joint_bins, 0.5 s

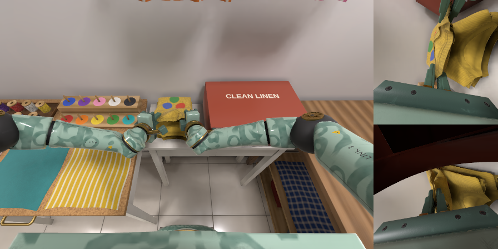R joints 69 13 -110 84 8 -71 -137, 577 2 101, 88 21 -43, -44 -1 -90, 7. L joints 75 34 -118 99 -6 -62 51, 561 123 105, 86 -27 -43, -45 -1 -90, 7. Torso joints 329. Base. Head 0 54. Camera 142 0 634, 58 0 -81, 0 -100 0

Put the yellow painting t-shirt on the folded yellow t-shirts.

126 128 128 128 126 126 129 10 124 128 129 127 125 126 130 12 128 128 128 128 128 128
